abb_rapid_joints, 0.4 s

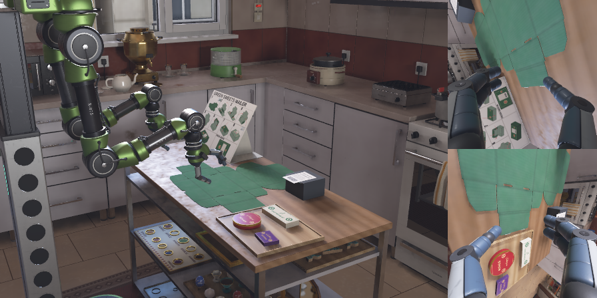R joints 1 -2 113 0 -110 -13, 512 -207 949, 65 14 -74, 73 17 67, 70, tips 0 -44 145, 12 43 147, -12 43 147. L joints 4 0 111 0 -112 -36, 511 202 950, 55 -34 -76, -65 40 -64, 70, tips 0 44 146, 12 -43 147, -12 -43 147. Torso joints 699. Base. Camera -268 -1815 1631, 43 85 -32, 89 -45 0
T_ROB_R: MoveAbsJ [0.8,-2.4,113.5,-0.2,-110.0,-13.2], vmax, fine, tool0;
T_ROB_R: g_MoveTo 69.8;
T_ROB_R: Set_thumb [0.0,-44.1,145.4];
T_ROB_R: Set_index [11.5,42.8,146.8];
T_ROB_R: Set_middle [-11.5,42.8,146.8];
T_ROB_L: MoveAbsJ [4.2,0.4,111.1,-0.1,-112.3,-35.7], vmax, fine, tool0;
T_ROB_L: g_MoveTo 69.5;
T_ROB_L: Set_thumb [0.0,44.0,145.5];
T_ROB_L: Set_index [11.5,-42.6,146.8];
T_ROB_L: Set_middle [-11.5,-42.6,146.8];
Set_torso [699.4];
Set_base [0.0,0.0,0.0];

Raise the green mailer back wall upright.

T_ROB_R: MoveAbsJ [1.5,14.7,87.9,-0.1,-102.5,-14.0], vmax, fine, tool0;
T_ROB_R: g_MoveTo 70.6;
T_ROB_R: Set_thumb [0.0,-44.3,145.4];
T_ROB_R: Set_index [11.5,43.4,146.8];
T_ROB_R: Set_middle [-11.5,43.4,146.8];
T_ROB_L: MoveAbsJ [2.3,16.2,86.1,0.0,-103.0,-33.8], vmax, fine, tool0;
T_ROB_L: g_MoveTo 69.9;
T_ROB_L: Set_thumb [0.0,44.5,145.3];
T_ROB_L: Set_index [11.5,-43.4,146.8];
T_ROB_L: Set_middle [-11.5,-43.4,146.8];
Set_base [-0.1,-0.2,0.0];
